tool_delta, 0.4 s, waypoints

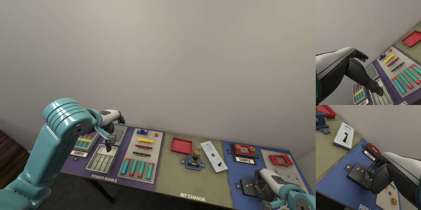R 380 582 158, 0 100 0, 25 0 97, 2, tips 18 34 107, 19 58 108, 6 44 64. L -152 409 283, 0 100 -1, -18 -1 -98, 96, tips 15 12 123, 21 -106 124, 4 -106 125. Base. Camera 1411, 0 69 73, 100 0 0

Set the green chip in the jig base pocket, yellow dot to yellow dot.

R501500509500500502498t501506497i501494497m500501499 B500500500
